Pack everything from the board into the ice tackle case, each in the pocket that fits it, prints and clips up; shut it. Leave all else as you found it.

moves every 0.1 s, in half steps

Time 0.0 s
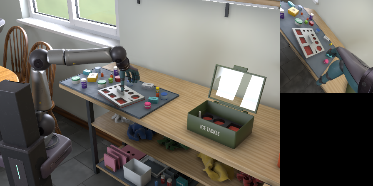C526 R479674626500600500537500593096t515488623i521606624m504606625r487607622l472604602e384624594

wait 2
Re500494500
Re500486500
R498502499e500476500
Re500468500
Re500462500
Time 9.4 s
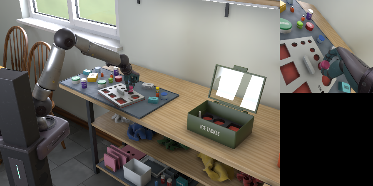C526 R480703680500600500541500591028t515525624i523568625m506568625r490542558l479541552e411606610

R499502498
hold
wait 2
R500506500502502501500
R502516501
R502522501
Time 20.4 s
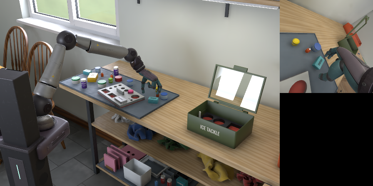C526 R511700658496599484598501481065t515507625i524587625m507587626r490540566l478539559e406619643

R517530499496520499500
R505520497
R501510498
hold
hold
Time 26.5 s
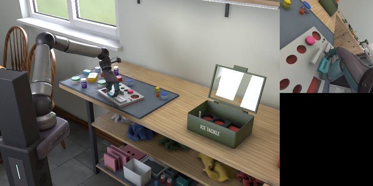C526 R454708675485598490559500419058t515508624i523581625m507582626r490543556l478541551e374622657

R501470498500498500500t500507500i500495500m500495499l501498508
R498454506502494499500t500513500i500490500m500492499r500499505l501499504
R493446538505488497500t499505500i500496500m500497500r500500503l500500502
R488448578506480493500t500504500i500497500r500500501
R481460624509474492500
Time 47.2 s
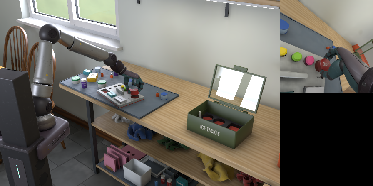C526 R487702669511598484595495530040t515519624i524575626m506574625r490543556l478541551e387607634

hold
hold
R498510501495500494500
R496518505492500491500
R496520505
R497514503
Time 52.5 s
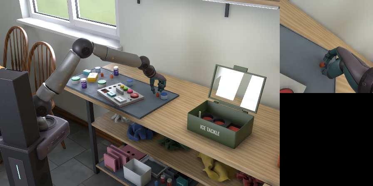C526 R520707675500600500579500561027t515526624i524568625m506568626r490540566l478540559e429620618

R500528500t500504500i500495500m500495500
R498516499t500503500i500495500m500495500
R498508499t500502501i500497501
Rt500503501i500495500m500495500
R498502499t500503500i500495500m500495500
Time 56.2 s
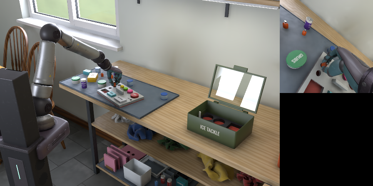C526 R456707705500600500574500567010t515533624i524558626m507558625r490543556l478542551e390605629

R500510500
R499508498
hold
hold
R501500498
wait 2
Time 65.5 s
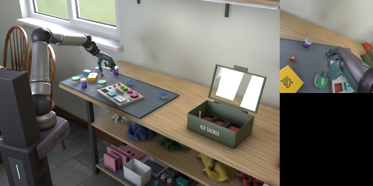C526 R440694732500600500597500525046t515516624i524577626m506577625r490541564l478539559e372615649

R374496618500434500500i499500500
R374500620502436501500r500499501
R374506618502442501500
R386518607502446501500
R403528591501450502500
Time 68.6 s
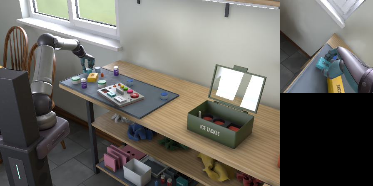C526 R406707767500600500555500583029t515525624i524569626m506569625r491540562l479539556e375626660

R541428410502514492500r500500497l500500498
R560438372500518492500
R568452351500518492500r500500497l500501498
R573470340500518492500
R574478338501520490500
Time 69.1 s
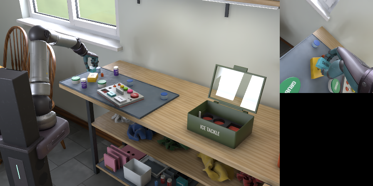C526 R418695740507600501565495576029t515524624i524569625m506569625r491540558l479540553e371610643

R574482336501520490500r499501499l500501498
R574484336501522490500
R574488336501520490500
R573494340500518492500r500501499l500501499
R567506353500516492500
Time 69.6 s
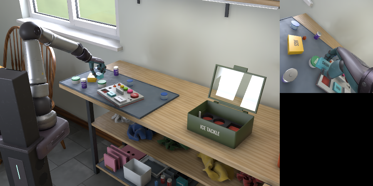C526 R434693707514599501575489566029t515524624i524569625m506569625r490541557l478542551e369600622

R560520372500516492500
R544538405500516492500t502511498r500502499
R529548436500514494500
R514546465e486510527
R507536483e490510526
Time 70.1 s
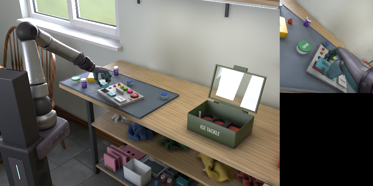C526 R441700691518598500580486559029t516524624i524569625m506569625r490543556l478542551e366599618

R502520492e495506517
Re497502510
hold
hold
hold
R502508499
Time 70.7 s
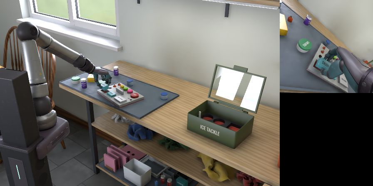C526 R441703690518598499580486558029t516524624i524569625m506569625r490543556l478542551e366600620

R506516500501500498500
R506520500
R502516499
R496510499
R492508498499500502500
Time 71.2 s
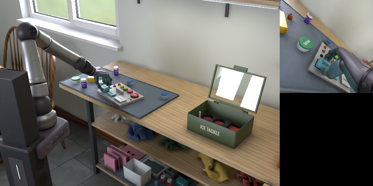C526 R442706690519598499580485558029t516524624i524569625m506569625r490543556l478542551e364602625

R496512499500500508500
R502514499501500519500
R511514497500500527500
R515510498501500532500
R511504497502500523500
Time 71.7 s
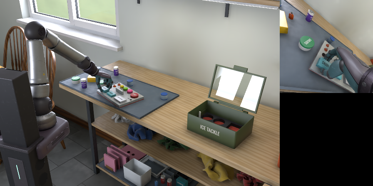C526 R442709690504600499581497558029t516524624i524569625m506569625r490543556l478542551e375600622

Rt500512497i499494499m500495498
hold
hold
hold
Rt500508498i500495499m500496499
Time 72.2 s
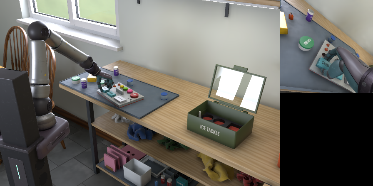C526 R442709690501600500581500558029t516524624i524569625m507569625r490543556l478542551e379600620

R501500498t500503500i500498500m500499500
Rt500499500i500501500m500501500
R501498498t500497500i500504500m500503500
R501494498t500496500i500505500m500504500
R501486498t500502500i500498500m500499500r500497510l501497509
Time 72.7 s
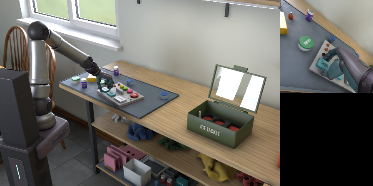C526 R443709691501600500581500558037t515521624i524573626m507573625r490543556l478542551e379600620

R500468500500498500500t500508499i499494499m499496499r500498509l501497508
R498450506500492500500t500513498i499491499m499493499r500499505l501499504
R493434538500480500500t500501500i500499500m499500500r500500503l500500503
R487430575500466500500t500503500i500498500m500498500r500500501l500500501
R478442619500456500500t500495501i501503500m500501501r500500502
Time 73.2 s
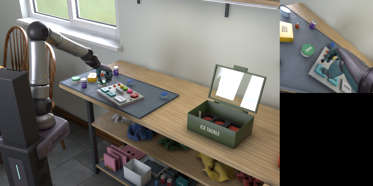C526 R442699696501600499576500565024t515528624i523567625m506568625r490540565l479539559e380599615

R474460649499454502500r500500501l500500501
R469480664501454502500i500502500
R470492670501456502500
R468502668502456501500
R470508662502458501500
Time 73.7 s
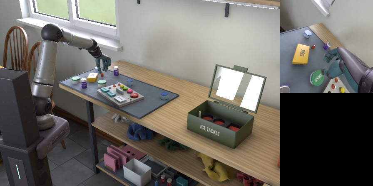C526 R435695732500600499548501588027t515526624i523568625m506568625r490540566l479539560e391605630

R472520646502458501500
R479530625502460501500
R484544591502464501500
R489550559502470501500
R496546530
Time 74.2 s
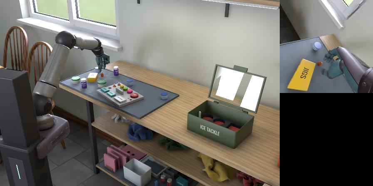C526 R432701753500600499525501597027t515526624i523568625m506568625r490540566l479539560e403619646

R499536512502490501500
R499520502
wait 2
R501500498
R501500498
hold
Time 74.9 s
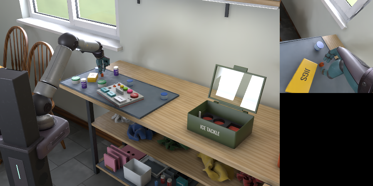C526 R431706755500600500521500598027t515526624i523568625m506568625r490540566l479539560e405622648

hold
R501516502i500501500m500499500
R502530507t500505499i500499500m500497499r500500499l500500499
R502536507t500503500i500496500m500497500r500500501l501500500
R501530502t500503500i500499500m500499500r499500500
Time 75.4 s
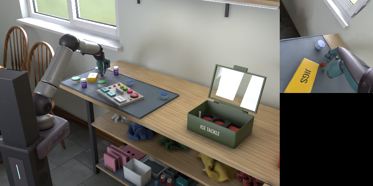C526 R432710756500600499521501598022t515529624i523566625m506566625r490540566l479539559e406624650

R501516498t500502500i500497500m500496500r500500501
R499510496t500503500i500496500m500495500
Ri500496500
R501502498t500503500i500496500m501495500
Ri500496500m501495500
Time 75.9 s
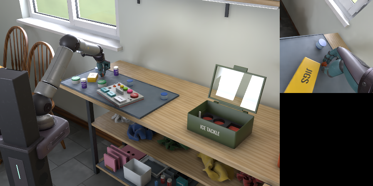C526 R432713756500600499521500598014t516532624i524562625m506560625r490540566l479539560e406625651

R501498498t499503500i500496500m500495500
R499496498t499498500i500495500m499500500
R499494498t500503499i500500499m500499499r500500499
R499492498t501508498i499499499m500497498r500500497l500500498
R501486498l500500497
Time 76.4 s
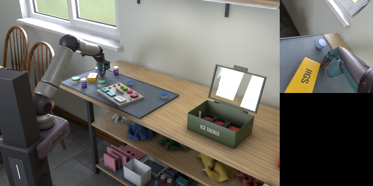C526 R432712756500600499521501598011t515533624i524561625m506558625r490540565l479539559e406624651

R502472492500496500500t501506499r500500497
R506458479500490500500i500497499r500500497l500500497
R520448439500478500500
R534446397500468500500t500506498i500496499m500496498r500500497l501501498
R547452359502464501500t500507498i499496499r500500497l501501498
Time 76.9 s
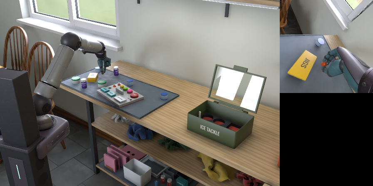C526 R435704746500600499509501600010t516533624i524560625m506557625r491540561l479540555e410620642

R551462338502464501500t500508498i499495499m500495499l500501498
R551472330500466500500t501509497m499495498r500501497l500500498
R551482330500466500500t501510497l500500498
R547490343499466502500t501511497i499494498l500501498
R543500358499468502500r499501499
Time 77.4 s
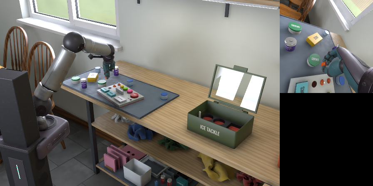C526 R445699713501600501485500599009t516534624i524560625m506556625r491541557l479541552e420612614

R532514389499468502500
R524526417498472501500
R512532451498480501500m500496499r500501499
R507530477t500508497m500497499
R500520492500496500500t500506498i499495498r500501499
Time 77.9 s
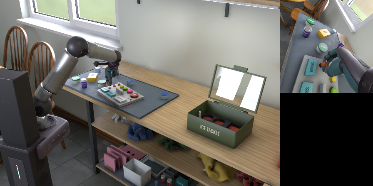C526 R449704699500600500470500595009t516534624i524560625m506556625r490542556l478541551e425613603

Ri499495499
Ri499496499
Rm501498499
hold
hold
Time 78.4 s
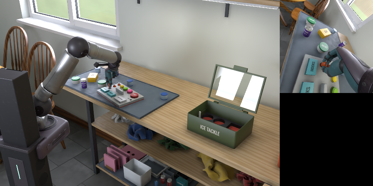C526 R449705699500600500470500595010t515533624i524560625m506556625r490543556l478541551e426614603

hold
hold
R496498499
hold
hold
R498498499
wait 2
R499506502500498500500
R501512504
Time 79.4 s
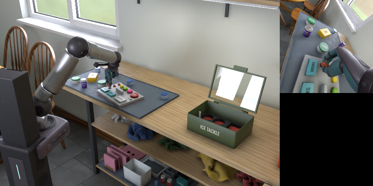C526 R449705700500600500469500595010t515533624i524560625m507556625r490543556l478541551e426614603

R501516504
R499516502
R498512499
R498510499
hold
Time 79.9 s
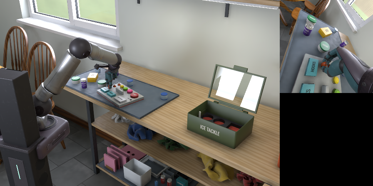C526 R449708700500600500469500595010t515533624i524560625m507556625r490543556l478541551e428616604

hold
R499500498
hold
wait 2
Rt501504499i500498499m500499500
R498500499t500501500i500499500m500499500
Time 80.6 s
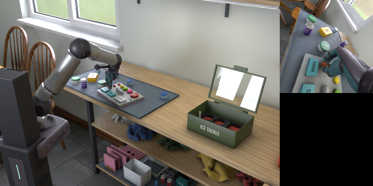C526 R449709700500600500469500595010t516533624i524560625m507557625r490543556l478541551e428616604

Rt500498500i500502500m500502500
R498498499t500496500i500504500m500504500
R499494498t500496500i500505500m500505500
R499486498t500501500i500501500m500501500
R498466499502502501500t500489500i500511500m500514500r500498502l500499502
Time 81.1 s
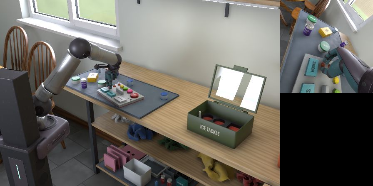C526 R449708700500600500469500595017t516530624i524564625m507561625r490543556l478541551e428616604

R496448507501508502500t500485500i500516500m500519500r500498506l500498505
R485432539501524504500i500515500r500500505l500499504
R471428579500542506500r500499503
R454440622502552509500r500500502l500500502
R443458646502554509500r500500502
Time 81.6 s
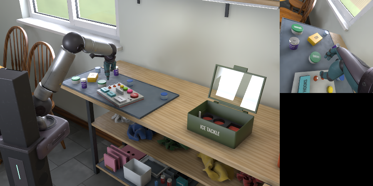C526 R445696714496600501491499600050t515514624i524580625m507580625r490541562l478540556e420611610

R440474658504556509500r500500502
R439484659504556509500r500500502l501500502
R441490656504556507500r500500502
R442494652504556507500r500500502
R441500654502554507500r500500502l500500501
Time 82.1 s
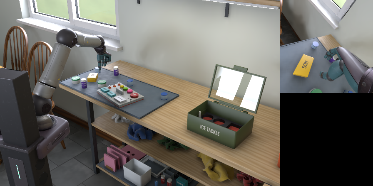C526 R433693747490599505530498595051t516514624i524580625m507580625r490541565l479540558e407613635

R441504654502554507500
R444516644502550507500
R451528625503548505500l500500501
R463542591503542505500
R477550560503536503500
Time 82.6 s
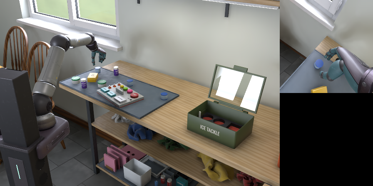C526 R422698773487599510561500580051t516514624i524580625m507580625r490541566l478539560e392627659

R487546530501524502500
R497536512
R501522502500506500500
hold
hold
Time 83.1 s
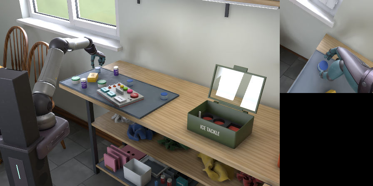C526 R421704776487599511567500574051t516514624i524580625m507580625r490541566l478539560e388633665

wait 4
R501498496
hold
R503498497
hold
hold
R505516497t499501500i500499500m500499500
R507530498
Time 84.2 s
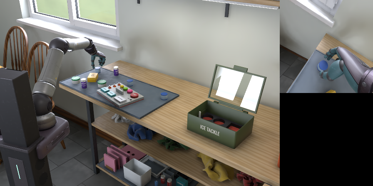C526 R422705776488599511567500574050t515514624i524580625m507579625r490541566l478539560e388633665

R507536498t500505500i500497500m500498500r500500499l501500499
R504528499i500495500m500495500r500499500l501500500
R501516498502500501500t500505500i500495500
Rt500504500i500495500m500495500
R501504498t500503500i500495500m500495500
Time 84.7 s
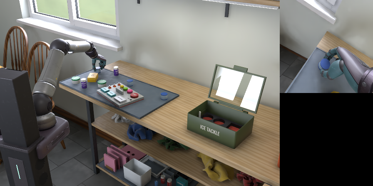C526 R422710776487599511567500574039t515520624i524574626m507574625r490540566l479539560e389635666

R501500498t500503500i500495500m500495500
Rt500503500i500494500m500495500
R501496496t500503500i500494500m500495500
R501492496t500499500i500499500m500495500
R501484496t500502500i499498500m500499500
